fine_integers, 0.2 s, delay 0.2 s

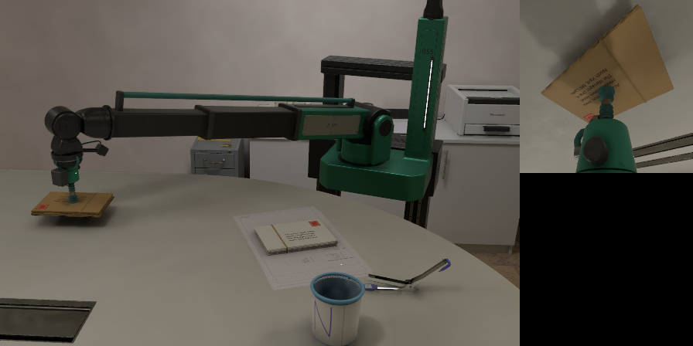R 891 -500 44, 0 0 -100, 8 100 0, 0. Camera 1837 384 598, -86 -36 -37, -39 92 0
89138,-49995,4387,1228,31362,25,0

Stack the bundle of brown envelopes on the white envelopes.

87462,-42351,7206,489,31376,6,0
